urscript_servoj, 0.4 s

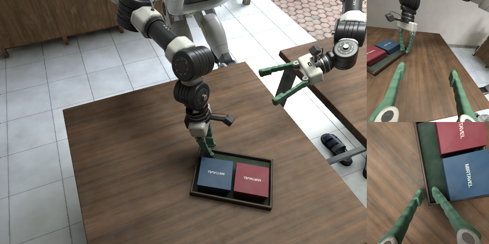R joints 142 28 -112 53 -69 25 64, 806 -331 26, 15 22 -97, 82 -57 0, 24. L joints 137 16 -112 66 -7 53 -100, 713 -75 132, -20 -88 -42, -97 22 0, 124. Torso joints 204. Camera 1281 -614 825, -59 24 -77, 37 93 0
servoj([2.4826, 0.4884, -1.9484, 0.9223, -1.2074, 0.4446, 1.1113]) # right
rq_move(205) # right
servoj([2.3942, 0.2812, -1.9516, 1.1451, -0.1280, 0.9307, -1.7481]) # left
rq_move(0) # left
set_torso([0.204])

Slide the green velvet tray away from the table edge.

servoj([2.5217, 0.4832, -1.9875, 0.9311, -1.2037, 0.4814, 1.1274]) # right
servoj([2.3948, 0.2820, -1.9515, 1.1466, -0.1280, 0.9299, -1.7482]) # left
